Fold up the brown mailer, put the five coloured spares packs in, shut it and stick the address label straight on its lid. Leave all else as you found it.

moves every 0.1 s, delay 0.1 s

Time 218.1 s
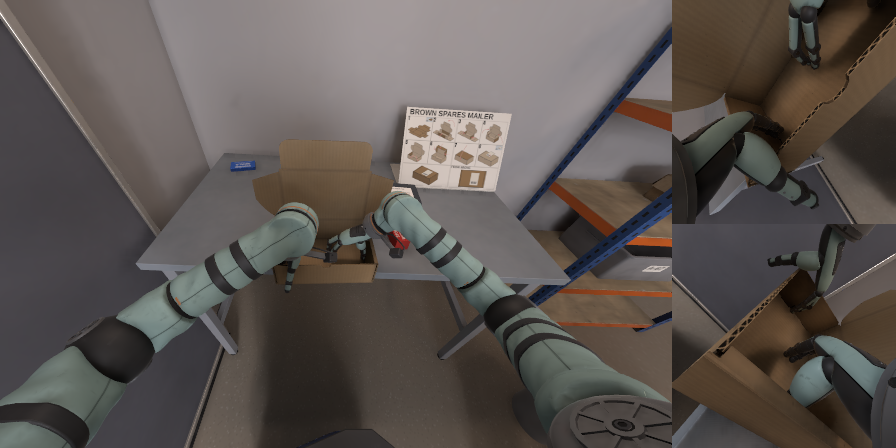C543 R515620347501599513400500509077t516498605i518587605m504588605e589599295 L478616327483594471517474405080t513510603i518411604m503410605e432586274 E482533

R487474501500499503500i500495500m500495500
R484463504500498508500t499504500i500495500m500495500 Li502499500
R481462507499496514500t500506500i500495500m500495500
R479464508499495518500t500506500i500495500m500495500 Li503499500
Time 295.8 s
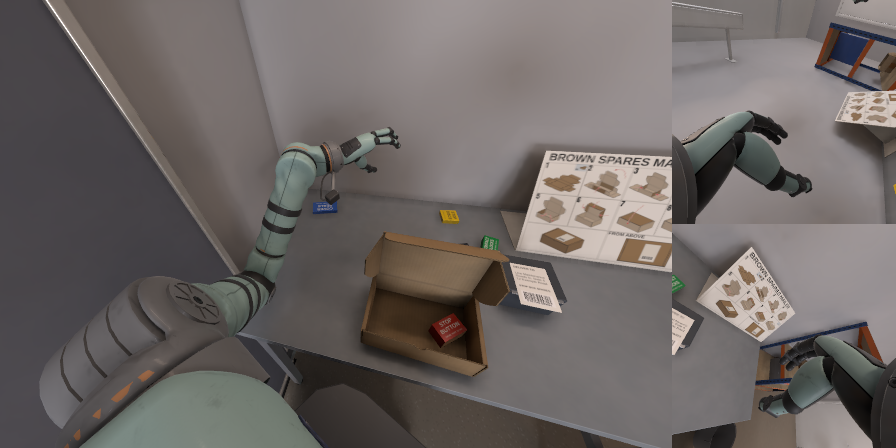C545 R614551282531593478574491566051t513508605i517571605m503571605e612509207 L524565368567559546438578492060t513497605i518424605m503424605e447612314 E539540

L481509531497481507500t500509500i500492500m500492500
L484524538495476509500i500493500e513504497
L490536539492476509500e522508493
L490540539488481508500e518503498
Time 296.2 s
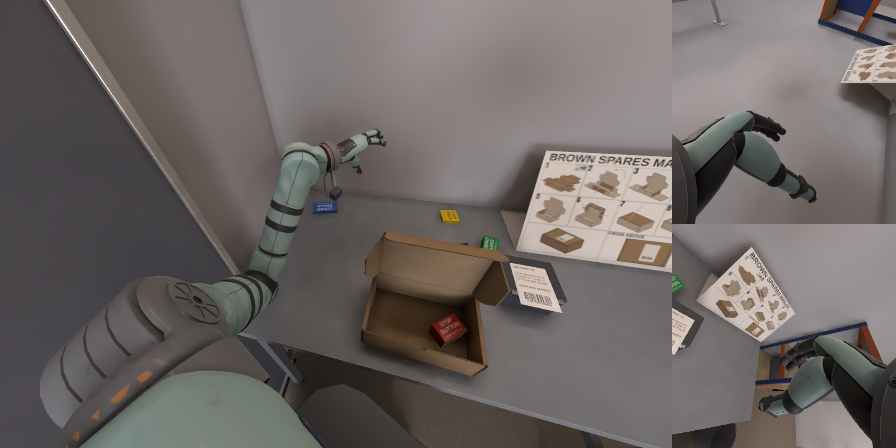C545 R614551282531593478574491566051t513508605i517571605m503571605e613509207 L517573382546568557435570469077t513506605i518416605m503416605e449612314 E539540

L486540540485485507500
L480539540482485504500
L475538539481484503500
L471538536481483502500
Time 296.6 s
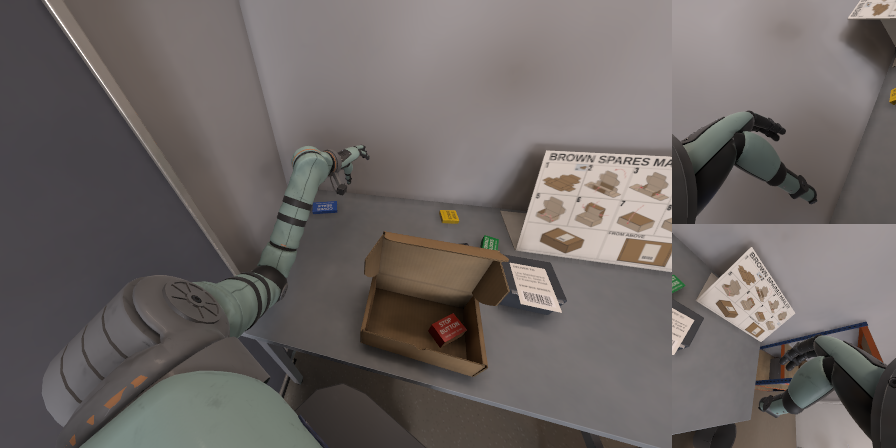C545 R614551282531593478574491566051t513508605i517571605m503571605e612509207 L509592400527584547441553439078t513506605i518415605m503416605e453611315 E539540

L469538532482480501500
L467539529482477501500
L466540527482476500500
L466542522482475501500
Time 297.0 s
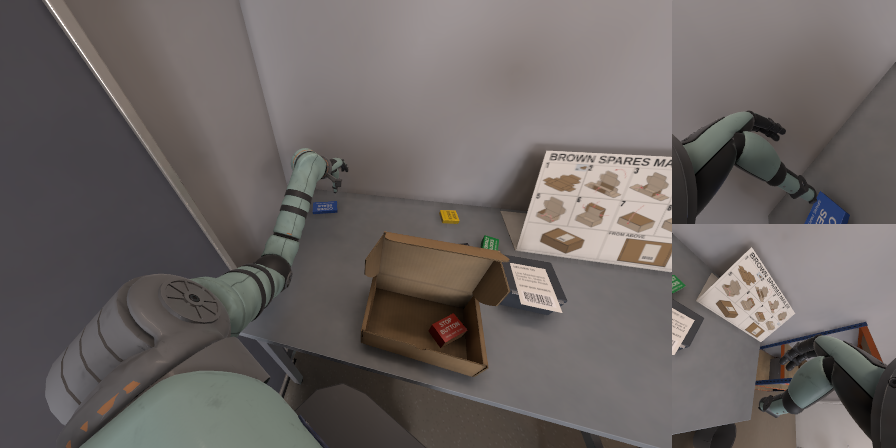C545 R614551282531593478574491566051t513508605i517571605m503571605e612509206 L495610414515595527464531412078t513506605i518415605m503416605e456607319 E539540

L468544516482474503500
L475541505484477506500
L483534496486482508500
L491519495492490506500
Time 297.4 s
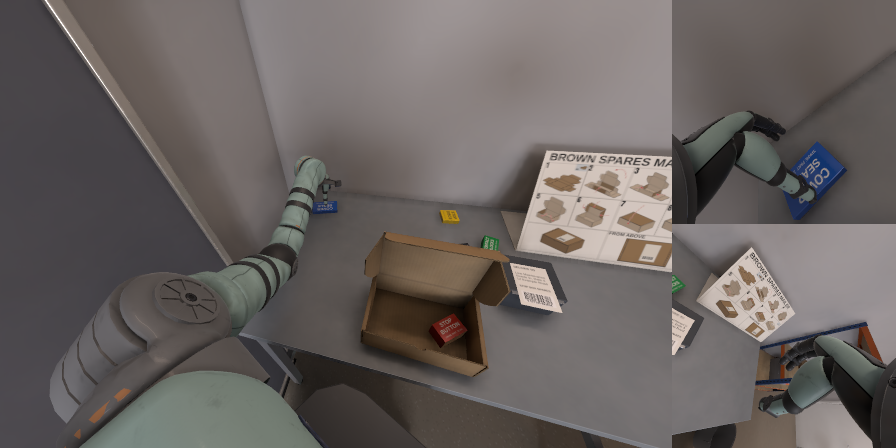C545 R614551282531593478574491566051t513508605i517571605m503571605e612509206 L482630418504600505496505400078t513506605i518415605m503416605e460603323 E539540

hold
L500499498500499501500
L500498498
hold
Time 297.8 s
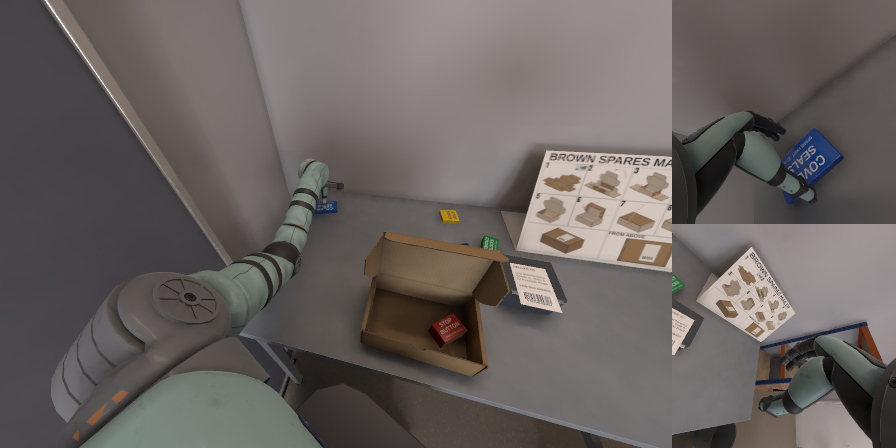C545 R614551282531593478574491566051t513508605i517571605m503571605e612509206 L481633418500600500502500400078t513506605i518415605m503416605e462602324 E539540

L500500499t500498500i500503500m500503500
L500506499t500496500i500505500m500505500
L500513499500499500500t500496500
L500516499t500496500i500504500m500505500
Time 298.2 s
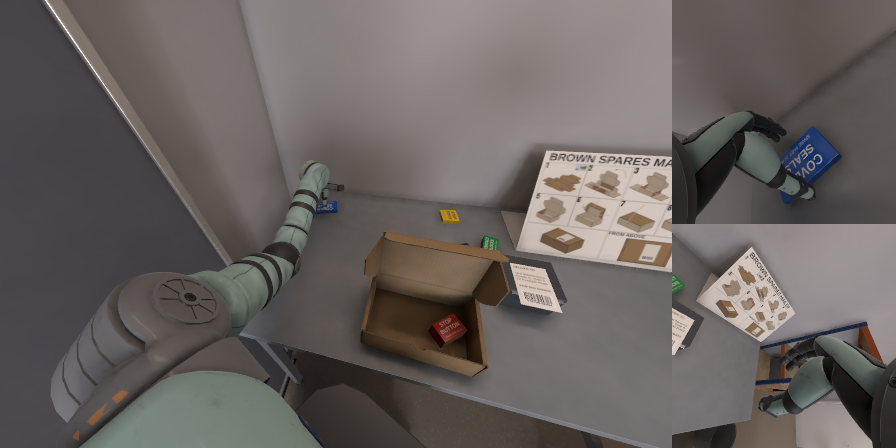C545 R614551282531593478574491566051t513508605i517571605m503571605e612509206 L481635418500600500503500400071t513503605i518419606m503419605e462602324 E539540

L500515498500499500500t500496500i500504500m500505500
L500508498t500496500i500504500m500505500
Lt500496500i500504500m500505500
Lt500496500i500504500m500505500
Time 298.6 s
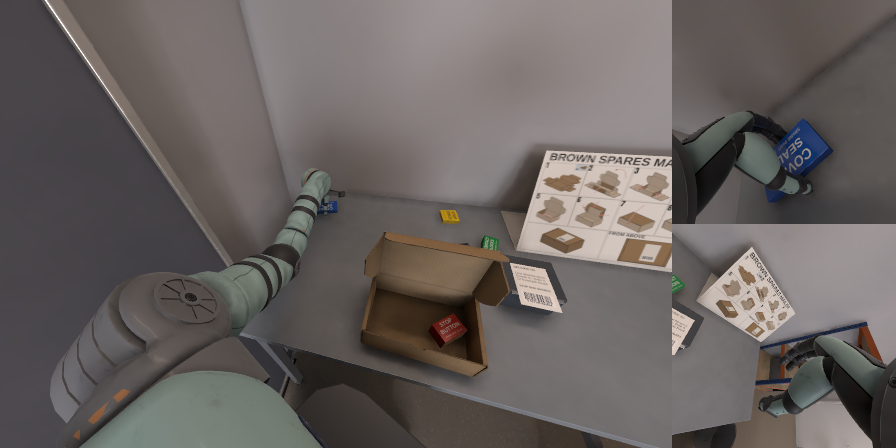C545 R614551282531593478574491566051t513508605i517571605m503571605e612509206 L481641417500600500504500400061t513498605i518424605m503425605e461603323 E539540

Li500504500m500505500
Lt500497500i500504500m500505500
Lt500497500i500504500m500505500
Lt500501500i500504500m500499500
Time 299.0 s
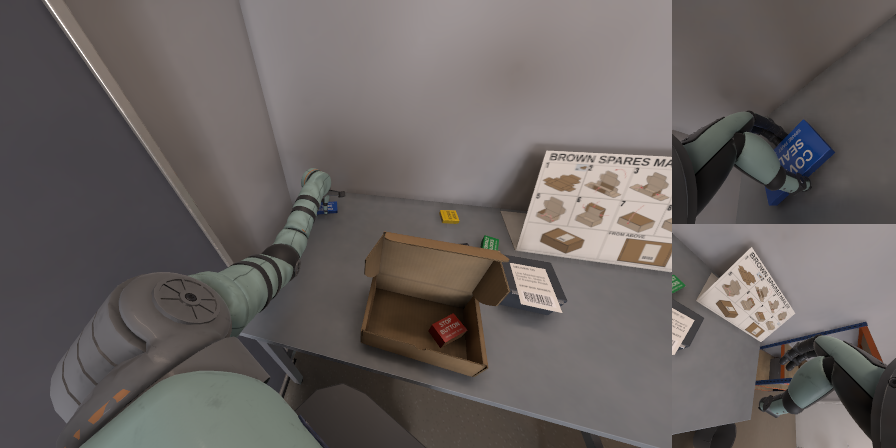C545 R614551282531593478574491566051t513508605i517571605m503571605e612509206 L481641417500600500504500400054t513496605i518429605m503430605e461603323 E539540

Li500505500m500499500
Lt500495500i500502500m500502500
Lt500485499i500506499m500506499
Lt501476498i499511499m500508499
L500497499t501477497i499513498m500508498
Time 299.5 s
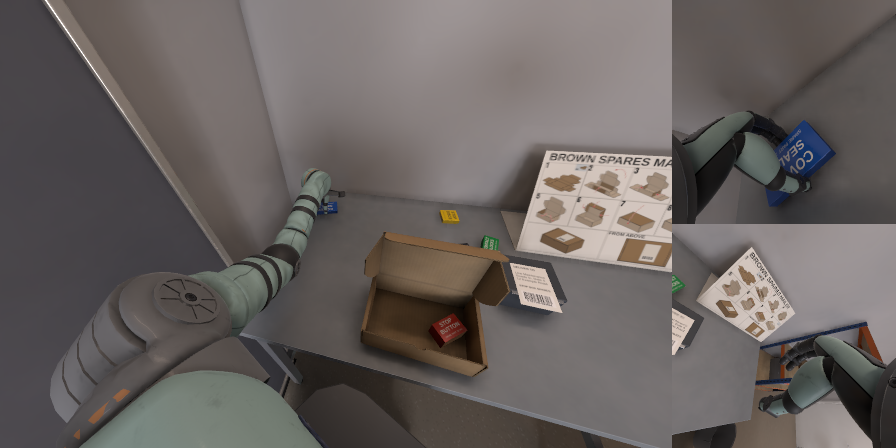C545 R614551282531593478574491566051t513508605i517571605m503571605e612509206 L481641417500600500504500400052t513495605i518431605m503430605e461603323 E539540

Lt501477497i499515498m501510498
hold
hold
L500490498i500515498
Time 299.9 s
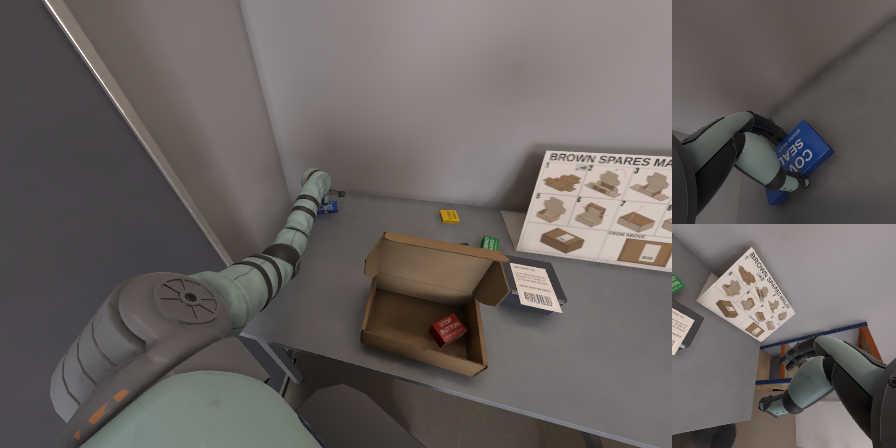C545 R614551282531593478574491566051t513508605i517571605m503571605e612509206 L481641418500600500504500400050t513493605i517431605m504431605e461603323 E539540

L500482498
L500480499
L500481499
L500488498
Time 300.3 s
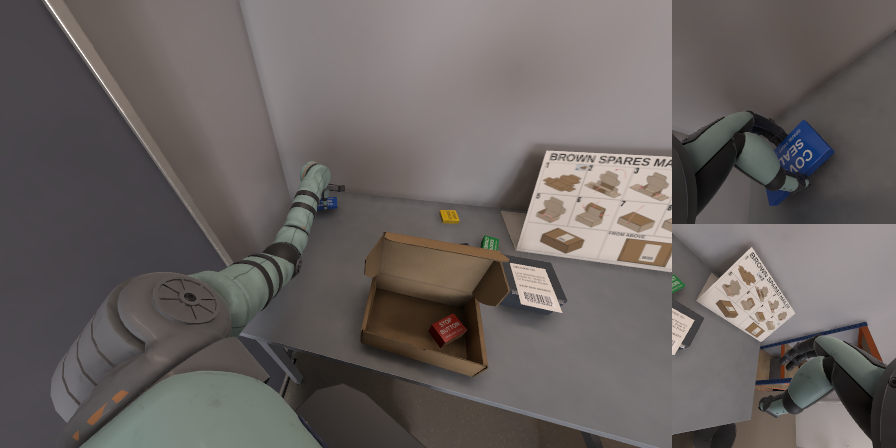C545 R614551282531593478574491566051t513508605i517571605m503571605e612509206 L481634418500600500504500400050t513494605i518431605m504431605e462602323 E539540

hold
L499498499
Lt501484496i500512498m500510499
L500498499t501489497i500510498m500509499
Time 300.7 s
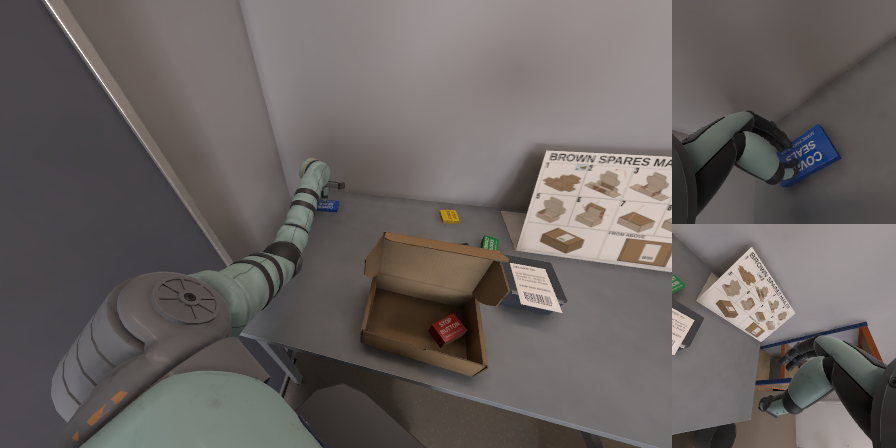C545 R614551282531593478574491566051t513508605i517571605m503571605e612509206 L481633417500600500504500400017t514473602i517446603m504440603e462602324 E539540

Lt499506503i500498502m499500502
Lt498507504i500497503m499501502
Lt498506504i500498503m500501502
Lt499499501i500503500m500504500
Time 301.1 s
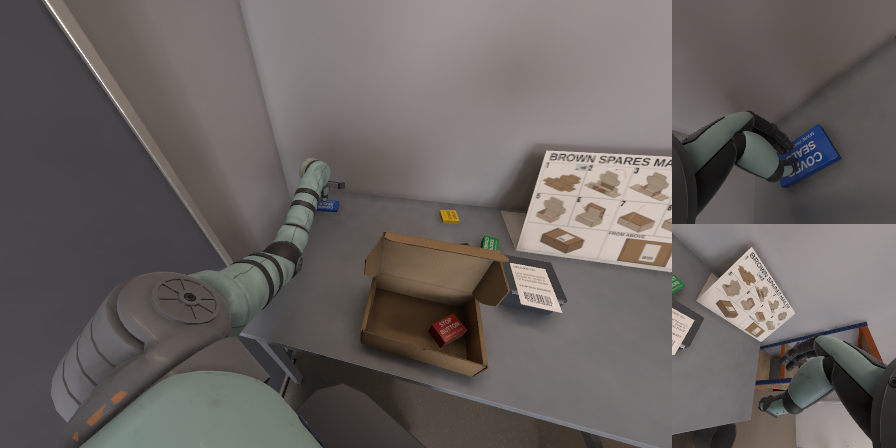C545 R614551282531593478574491566051t513508605i517571605m503571605e612509206 L481633417500600500504500400014t513473604i517448605m503445605e462602324 E539540

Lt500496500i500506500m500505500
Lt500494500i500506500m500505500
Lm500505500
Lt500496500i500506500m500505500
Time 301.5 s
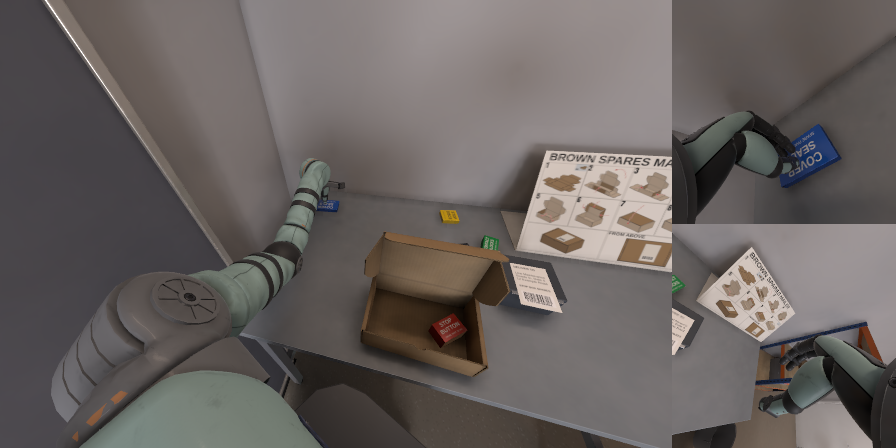C545 R614551282531593478574491566051t513508605i517571605m503571605e612509206 L481633417500600500504500400005t513469605i517453606m503450605e462602324 E539540

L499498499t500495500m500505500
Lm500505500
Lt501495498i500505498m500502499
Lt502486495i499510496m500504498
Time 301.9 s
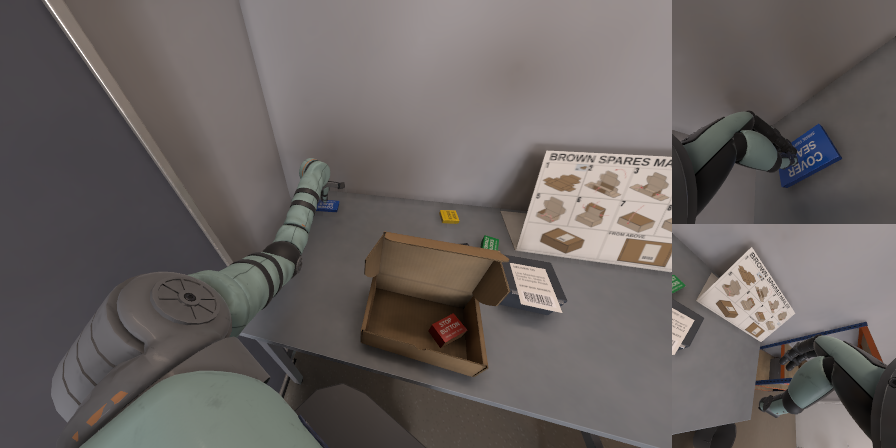C545 R614551282531593478574491566051t513508605i517571605m503571605e612509206 L481633418500600500504500400000t512466605i518457606m503456605e462602324 E539540

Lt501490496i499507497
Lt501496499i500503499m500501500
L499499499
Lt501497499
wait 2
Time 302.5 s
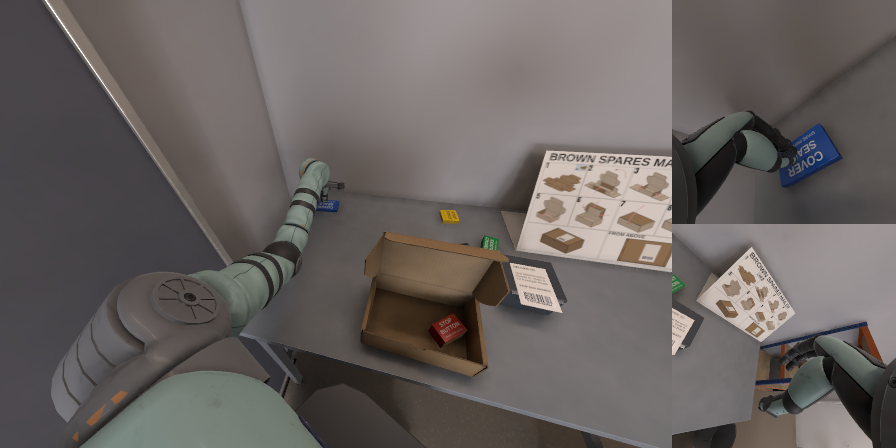C545 R614551282531593478574491566051t513508605i517571605m503571605e612509206 L481633418500600500504500400000t512464604i518457606m503457605e462602324 E539540

L501499500500504500500t501498499i500502499m500499500
L502500502500507500500t500511502i501489503m500487503
L501500502500508500500t500530502i501470503m499470503
L501500502500509500500t500539500i501464500m500463500
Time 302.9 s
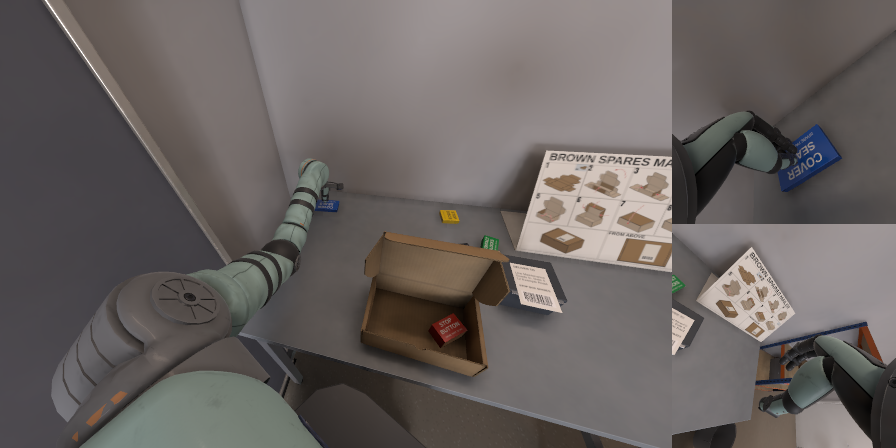C545 R614551282531593478574491566051t513508605i517571605m503571605e612509206 L482633418500600500497500400005t512469605i519452607m503451606e462601325 E539540

L501499503500509500500i498474498
L501499502500508500500i498485497m501485497
L501499501i499489497
hold
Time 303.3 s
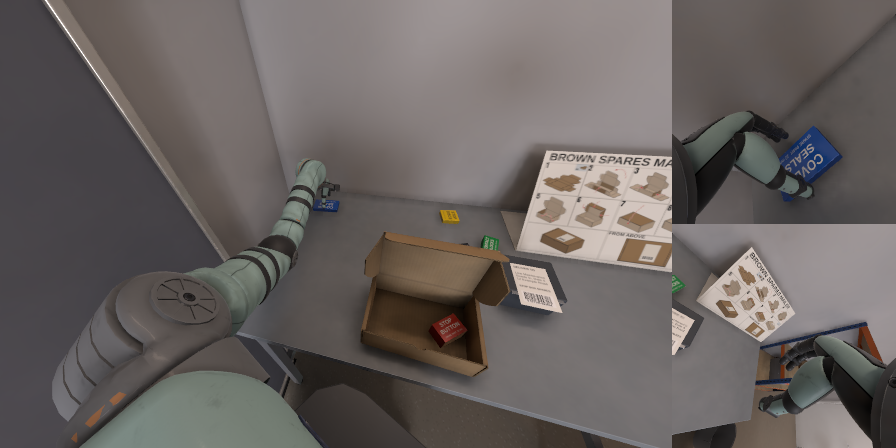C545 R614551282531593478574491566051t513508605i517571605m503571605e612509206 L482634420500600500485500401070t512503605i518423608m503418605e460599326 E539540

Lm500499500
Li500496498
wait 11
L500507498501501500500
L500514498502501500500
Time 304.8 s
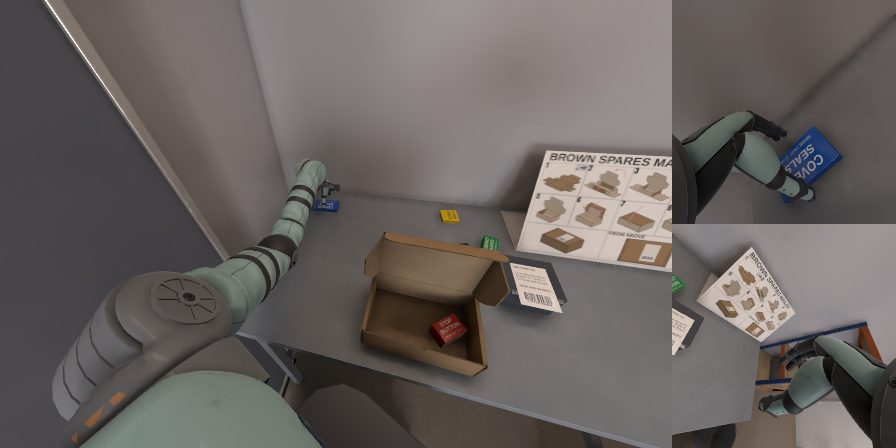C545 R614551282531593478574491566051t513508605i517571605m503571605e612509206 L482634420500600500485500401074t512505604i518420607m504416605e460599326 E539540

L499510498
hold
hold
hold
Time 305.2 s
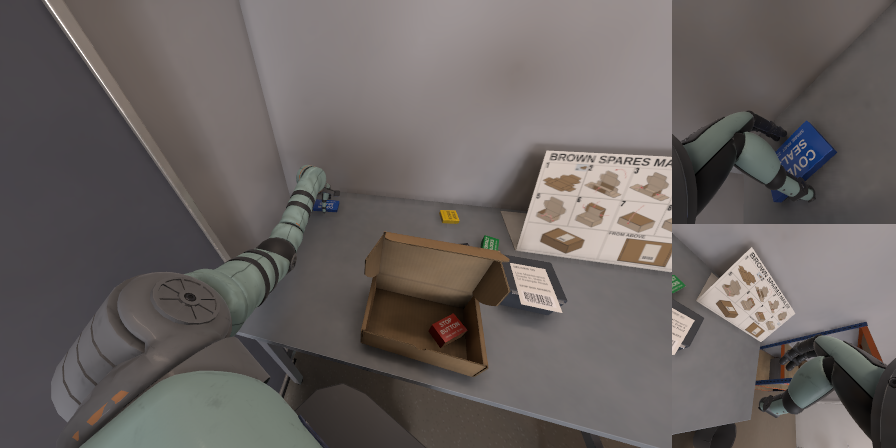C545 R614551282531593478574491566051t513508605i517571605m503571605e612509206 L482639420500600501484501401074t512505604i518420607m504416605e459600325 E539540

L500503499t501495500i500498498m500505500
L500507499
L500504498t500495500m500505500
Lt500495500i500497498m500505500
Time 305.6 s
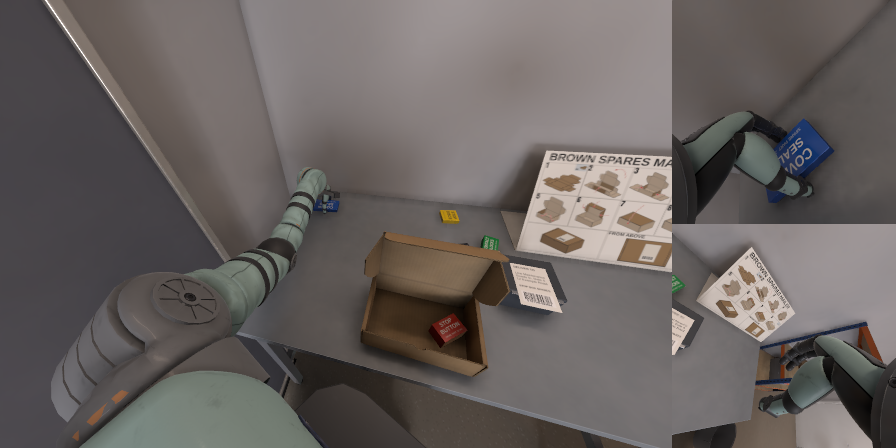C545 R614551282531593478574491566051t513508605i517571605m503571605e612509206 L482641420500600501484501401067t513500605i517421607m504421605e459600325 E539540

Lt500495500i500497498m500505500
Lt500495500i500496498m500505500
Lt500495500i500492498m500505500
Lt500495500m500505500
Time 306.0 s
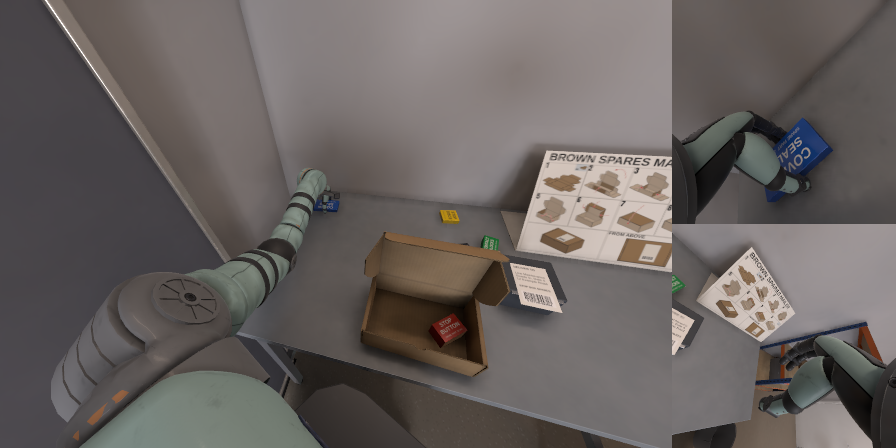C545 R614551282531593478574491566051t513508605i517571605m503571605e612509206 L482641420500600501484501401059t513495604i517421607m504426605e459600325 E539540

Lt500496500m500505500
Lt500496500i501500500m500501500
Lt500489500i500507502m500503500
Lt501481498i500512503m500506499
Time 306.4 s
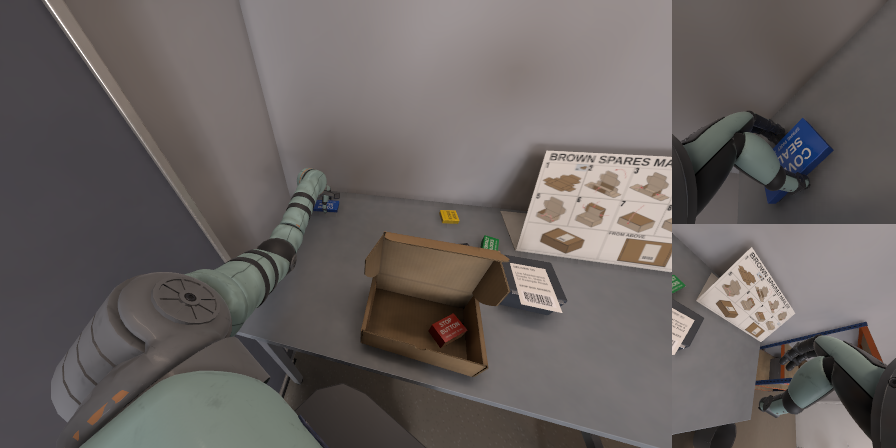C545 R614551282531593478574491566051t513508605i517571605m503571605e612509206 L482641420500600501484501401059t513493605i518415606m504428605e459600325 E539540

Li499511502m500507499
Lt500484498i500508501m500511498
L500497499t500485498i500506500m500514498
Lt499484497
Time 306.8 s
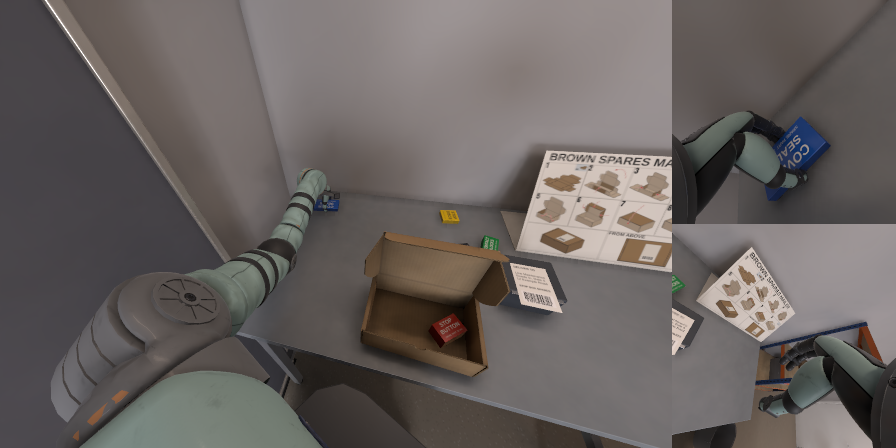C545 R614551282531593478574491566051t513508605i517571605m503571605e612509206 L482641420500600501484501401051t514489605i517424608m503426605e459600325 E539540

Lm501514498
hold
hold
L500495499
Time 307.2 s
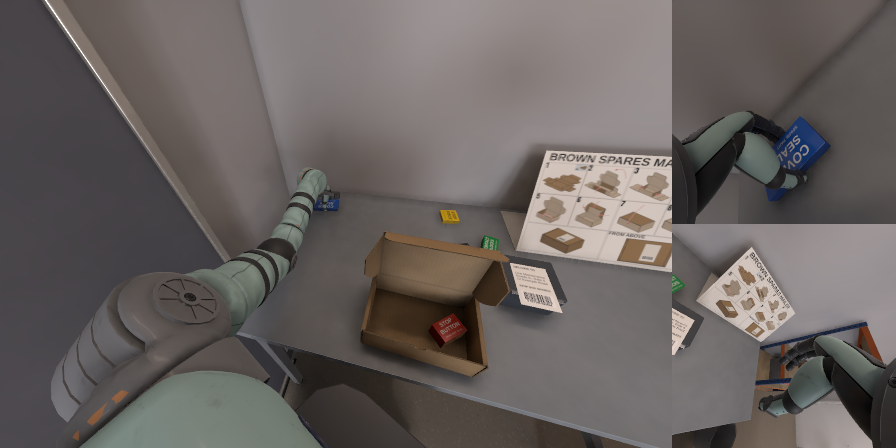C545 R614551282531593478574491566051t513508605i517571605m503571605e612509206 L482641420500600501484501401050t513489604i518425607m503426605e459600325 E539540

L500492499
L500489498
L500487498
L500484499
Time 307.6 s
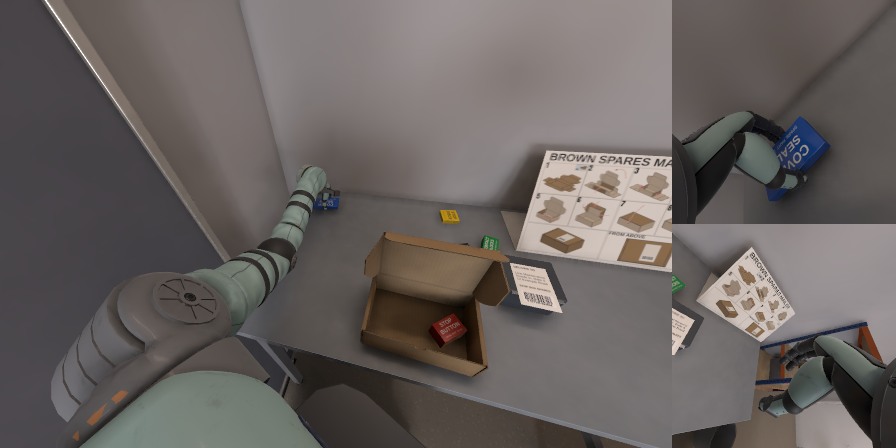C545 R614551282531593478574491566051t513508605i517571605m503571605e612509206 L482638420500600501484501401050t513489604i518425607m503426605e459600325 E539540

L499483499
L500488499
hold
hold
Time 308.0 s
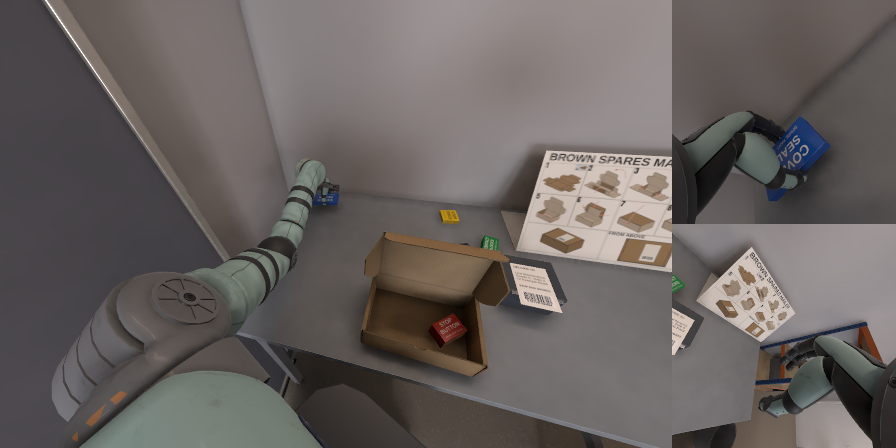C545 R614551282531593478574491566051t513508605i517571605m503571605e612509206 L482633420500600501484501401050t513489604i518425607m503426605e460599326 E539540

hold
L506480499500504497500
L513462498499509495500
L524461490499513496500
L533467481501515496500
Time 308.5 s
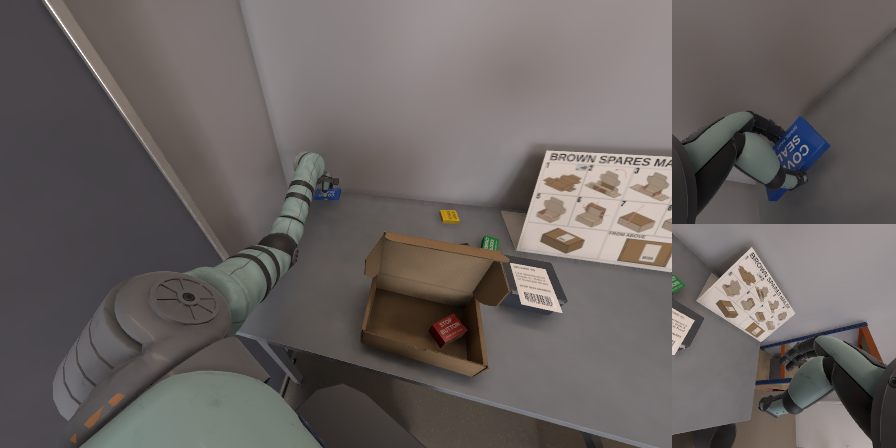C545 R614551282531593478574491566051t513508605i517571605m503571605e612509206 L485626420504600501477501403050t513489604i518425607m503426605e461597327 E539540

L531480477503516497500
L525491478503515499500
L514497486501509500500
L504499494500504500500
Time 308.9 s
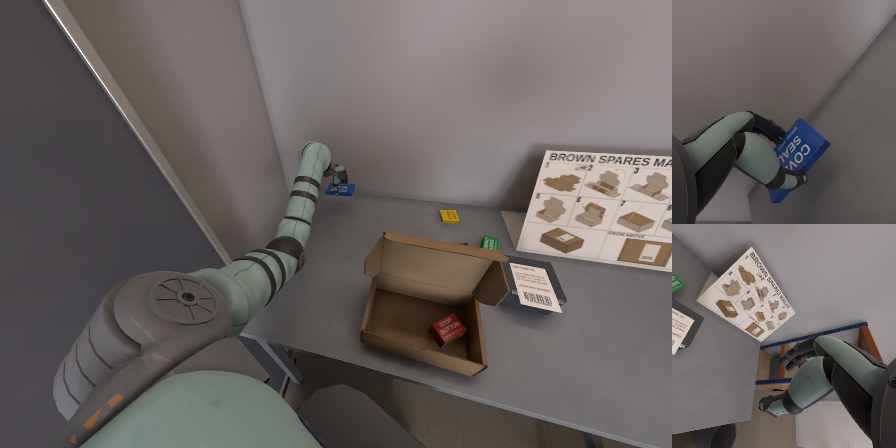C545 R614551282531593478574491566051t513508605i517571605m503571605e612509207 L498617412507600503456506410050t513489604i518425607m504427605e464600325 E539540

hold
hold
B499499500
B493495502
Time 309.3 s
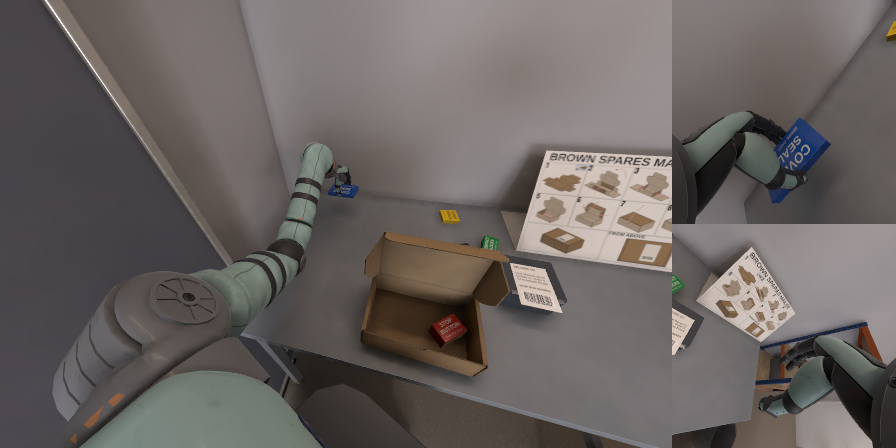C545 R614551282531593478574491566051t513508605i517571605m503571605e612509206 L499617410507600503453506412050t513489604i518425607m504427605e465601324 E539540

L500497498 B483487505
Lt498483497 B472477508
B463470511
B457466512
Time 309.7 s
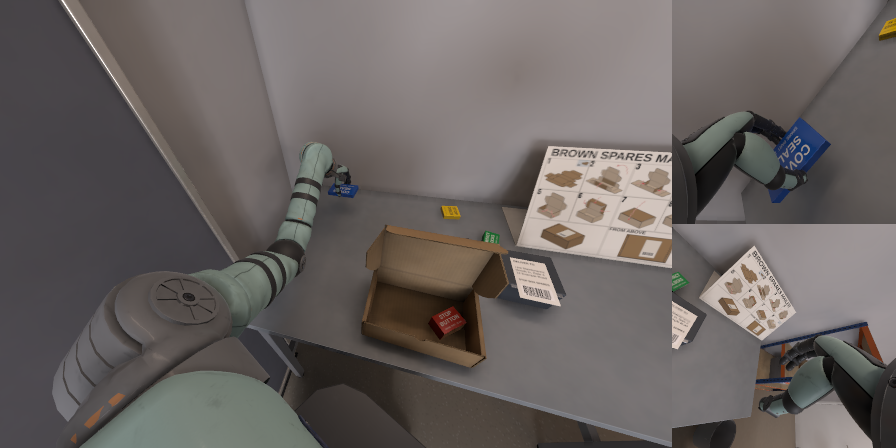C545 R614551281531592478574491566051t513508605i517571605m503571605e612508202 L499618409507600502453505412050t513489604i518425607m504427605e465601320 E539540

B456466512
B460468512
Lt501483498 B467474510
B477482507
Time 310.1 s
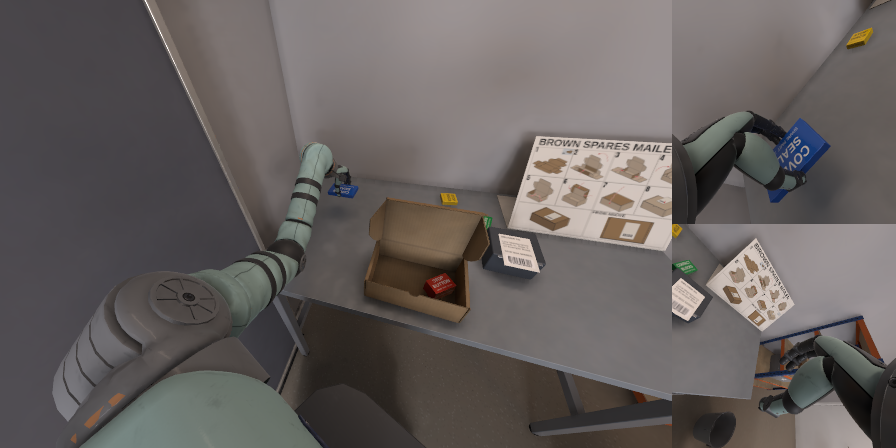C544 R614551282531593479574490566051t513508605i517571605m503571605e613509209 L499616411507600503453506412050t511489604i518425607m504427605e465601327 E539540

B489491503
hold
hold
hold
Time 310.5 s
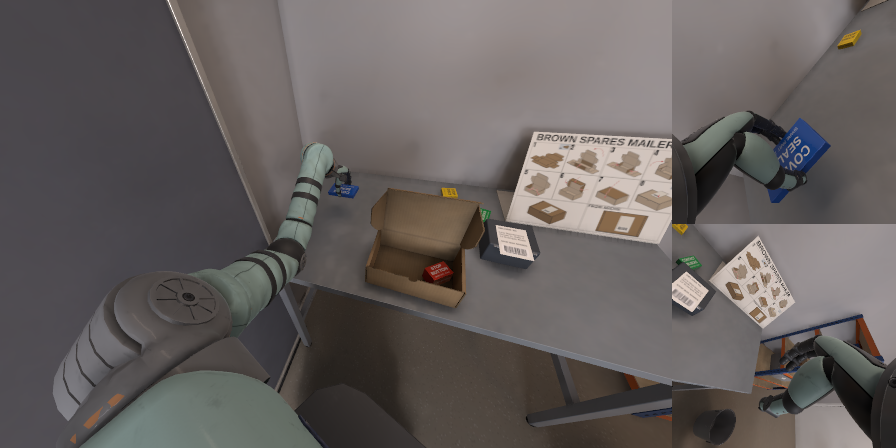C544 R614551283531593479574491566051t513508605i517571605m503571605e612509209 L500616412507600503453506412050t512489605i518425607m504427605e465600326 E539540

hold
hold
hold
hold
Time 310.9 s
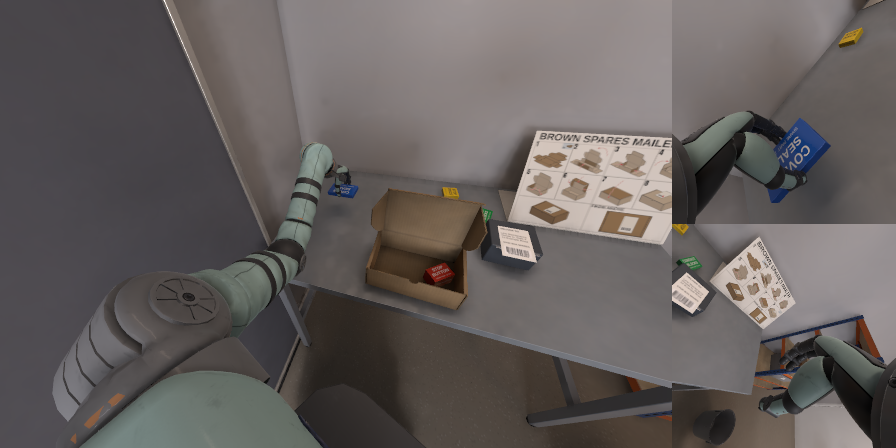C545 R614551282531593478574491566051t513508605i517571605m503571605e612509206 L499617410507600503453506412050t512489605i518425607m504427605e465601324 E539540

hold
hold
L493495478499504502500t502483497m500513498
L486491456499507504500
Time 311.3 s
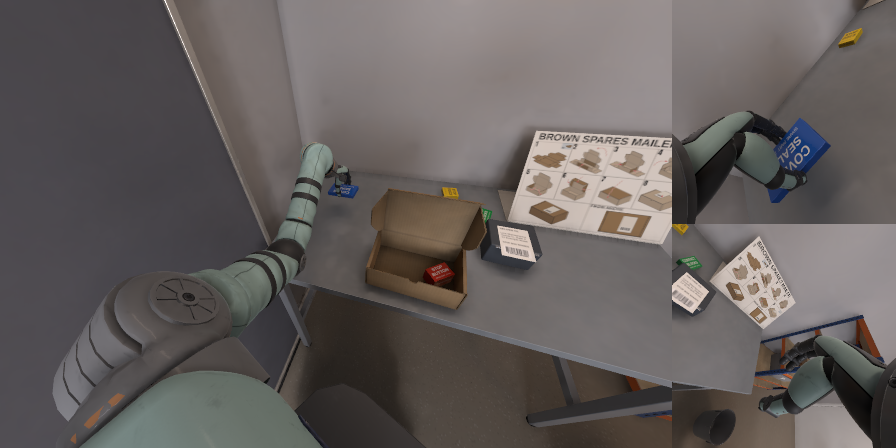C545 R614551282531593478574491566051t513508605i517571605m503571605e612509206 L499617411507600503453506412050t512489605i518425607m504427605e465600324 E539540

L484491444499510504500
L484492438498513504500
L485494436498515503500
L487495437498515502500
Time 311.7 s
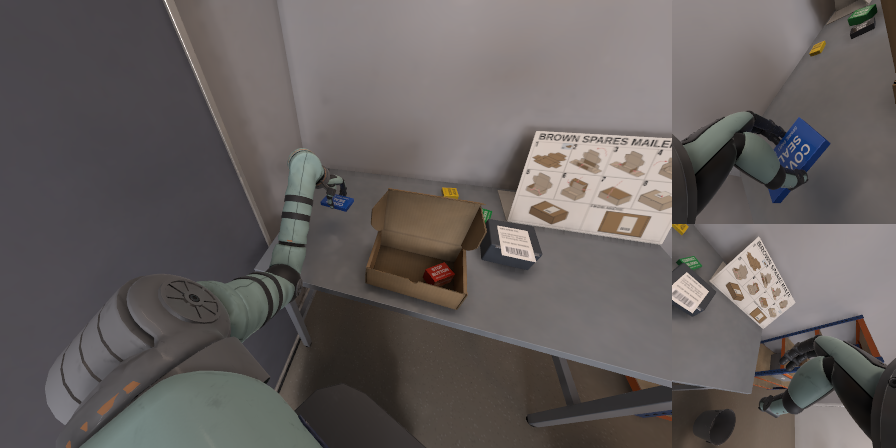C545 R614551282531593478574491566051t513508605i517571605m503571605e612509207 L493614388502600502440503420050t514489604i517425607m503427605e462612313 E539540

L492496436498515502500
L498497436499515501500e474515475
L512497439499512500500e462510482
L526499443498509500500t499483498e469504489
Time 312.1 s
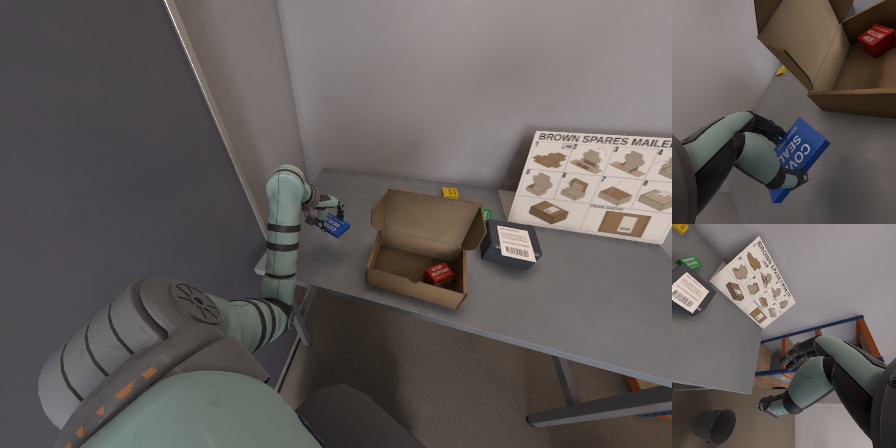C545 R614551282531593478574491566051t513508605i517571605m503571605e612509207 L490612361500600502424502435050t514489604i517425607m503427605e455621300 E539540

L540501452e491501494
L551502463498499500500e519502496
L559502476498490500500e535501500
L562502487499482499500e536496507
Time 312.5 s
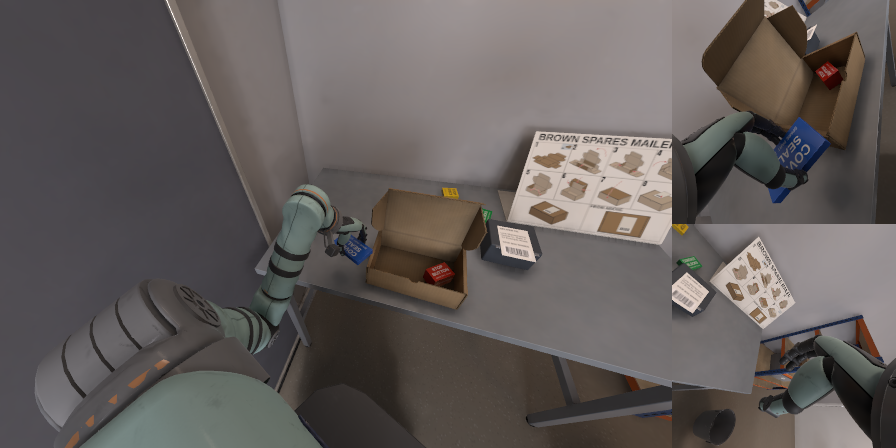C545 R614551282531593478574491566051t513508605i517571605m503571605e613509207 L507613340499600501421500439050t513489605i517425607m503427605e452623296 E539540

L558506501500475499500e533491513
L549511514500470499500e531488515
L533516518500473498500e521491510
L519522515501480499500e509496505
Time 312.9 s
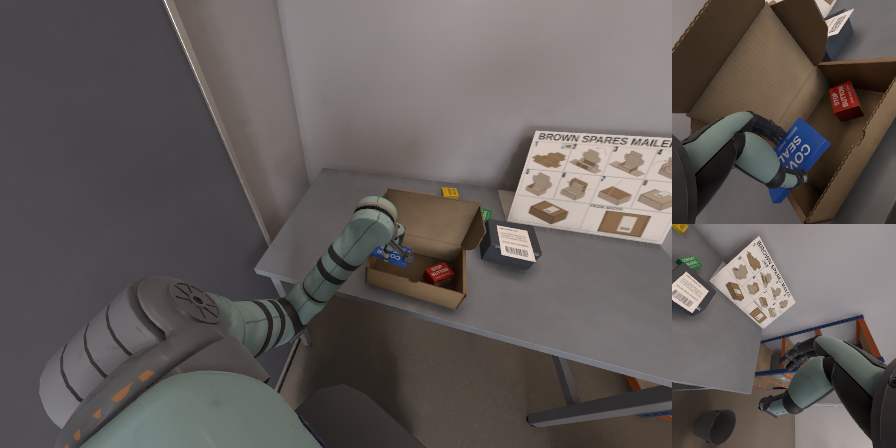C545 R614551282531593478574491566051t513508605i517571605m503571605e612509207 L531616341499600499447499415050t513489605i517425607m503427605e467620300 E539540

L508528509501489499500t498483497m501513498e494500503
L501531503501496499500e486504498
L498532500
L498530499
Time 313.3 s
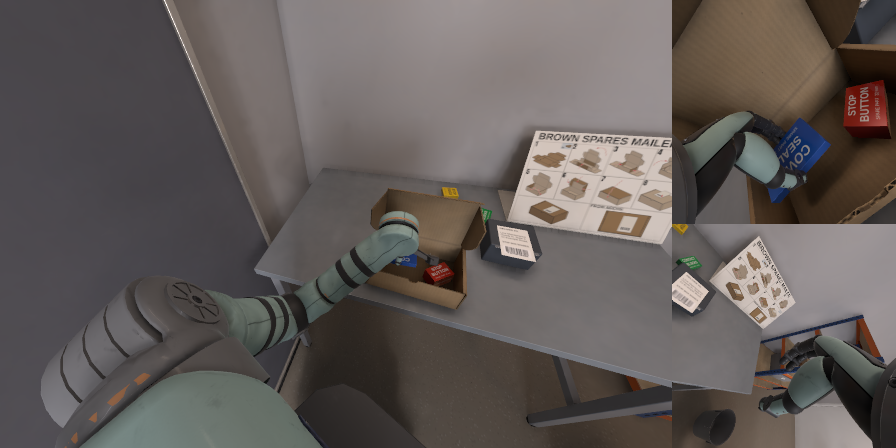C545 R614551282531593478574491566051t513508605i517571605m503571605e612509207 L536629345499600500465500406050t512489605i517425607m504427605e467620300 E539540

L499523500
L499515500
L499507499
hold
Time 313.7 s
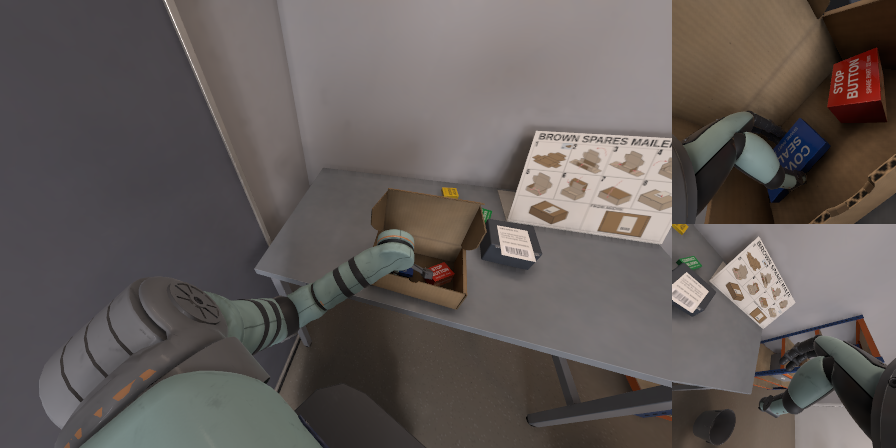C545 R614551282531593478574491566051t513508605i517571605m503571605e612509207 L537640345500600500465500406050t512489605i518425607m504427605e462621300 E539540

Lt501483497
hold
Lt501487498i500503500m500510498
Lt500496500i500501500m500503500
Lt500501500i500499500m500499500
Lt500501500i500499500m500499500
Lt500501500i500498500m500498500
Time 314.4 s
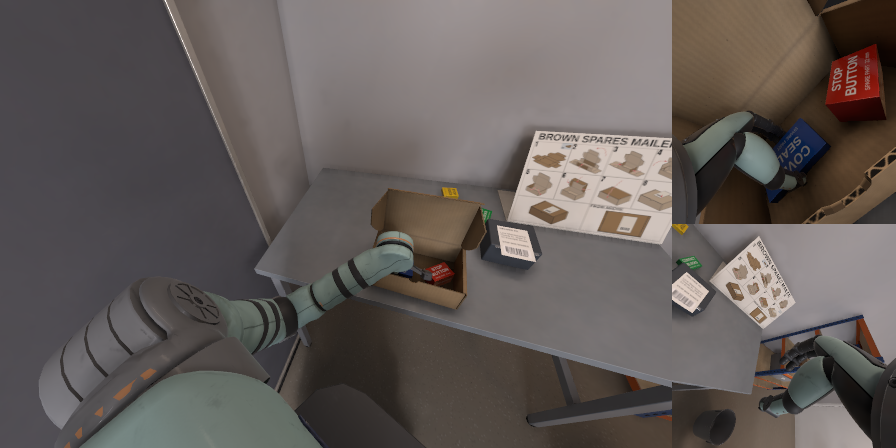C545 R614551282531593478574491566051t513508605i517571605m503571605e612509207 L537640345500600500465500406053t511490605i518423607m504425605e461621300 E539540

Lt500502500i500498500m500498500
Lt500503500i500497500m500497500
Li500499500
Lt500506500i500498500m500499500
Lt501506500i500498499
L499496500
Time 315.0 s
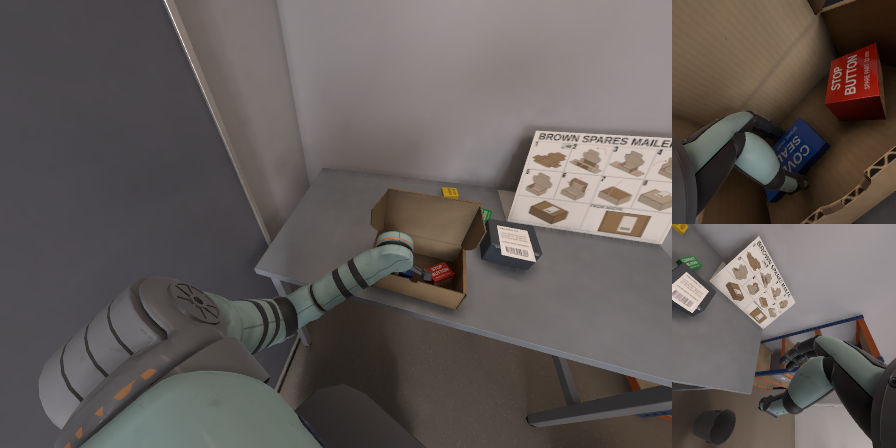C545 R614551282531593478574491566051t513508605i517571605m503571605e612509207 L536640345500600500465500406060t511494605i518420607m504422605e461621300 E539540

L499484500t501503500i500499499
L499471499i500501499
L500466499i500502499
L500465499i500503500e517495504
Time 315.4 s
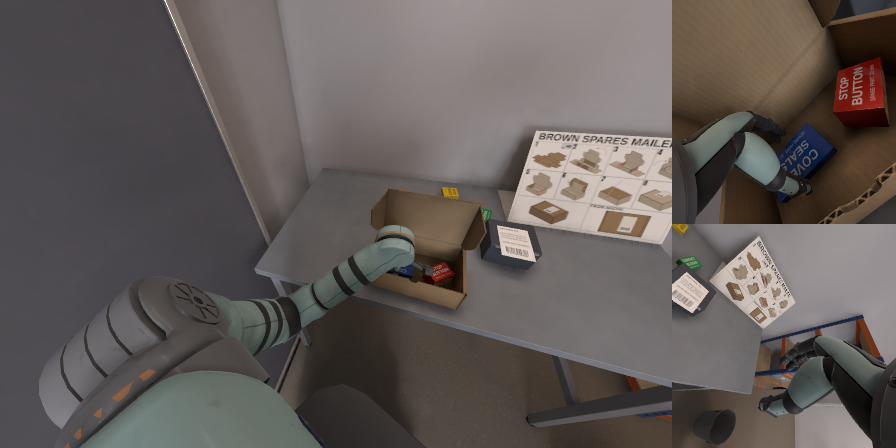C545 R614551282531593478574491566051t513508605i517571605m503571605e612509207 L536634345500600500465500406066t512499605i518419606m504422605e464621299 E539540

L500465499i500502500e514491511
L499468500i500501500e511489515
L499480500e506493510
hold
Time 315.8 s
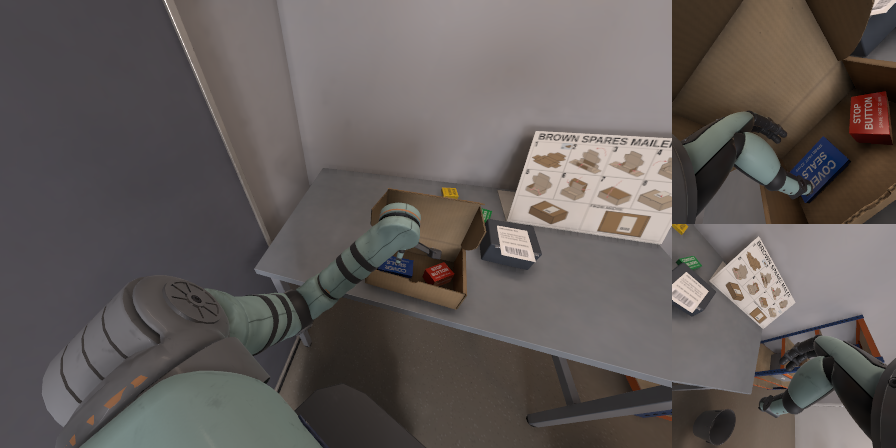C545 R614551282531593478574491566051t513508605i517571605m503571605e612509207 L536619345500600500465500406065t512500605i518422606m504422605e470618303 E539540

hold
L499498499
hold
L499496497500502500500
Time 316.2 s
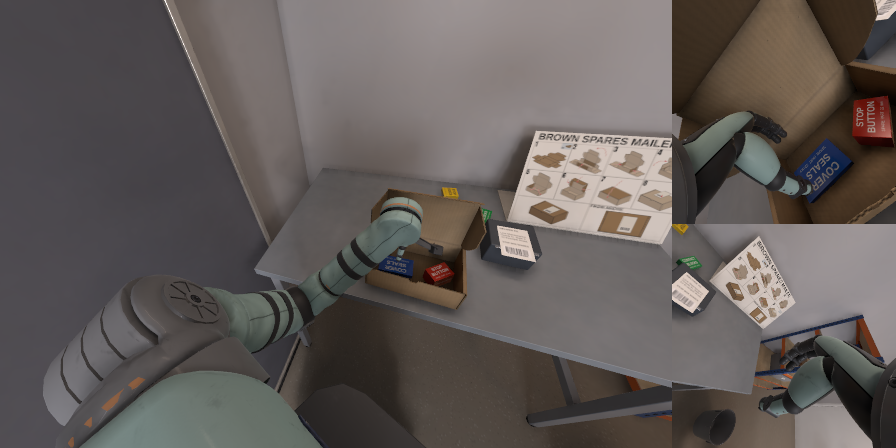C545 R614551282531593478574491566051t513508605i517571605m503571605e612509207 L536618345500600500465500406065t512500605i518422605m504422605e471617303 E539540

L498483486499514498500
L496469473498527496500e498500501
L498465468498534495500
L499466469498535494500
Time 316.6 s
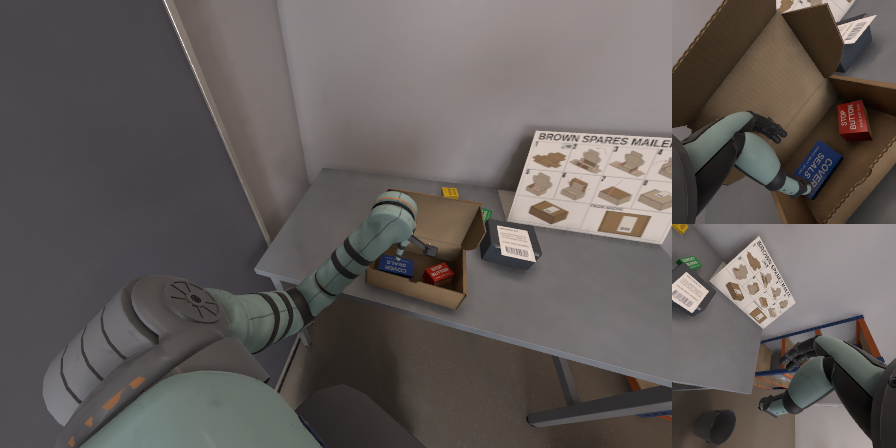C545 R614551282531593478574491566051t513508605i517571605m503571605e612509207 L536611339503600499446500416065t512500605i518422605m504422605e470617303 E539540

L498467476499535492500
L495466486499534489500
L488463501497533486500e492488520
L481458514496532483500e492485522
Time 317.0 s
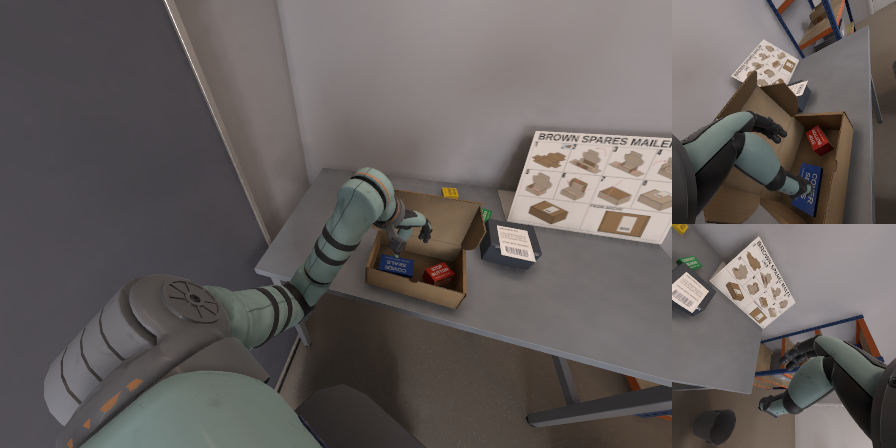C544 R614551282531593478574491566051t513508605i517571605m503571605e612509207 L536597329513599494412509454065t512500605i518422605m504422605e469615308 E539540

L477452521497529479500e493482525
L477445524498525477500e497478526
L482440522500520475500e506476523
L485439517502515473500e513479517
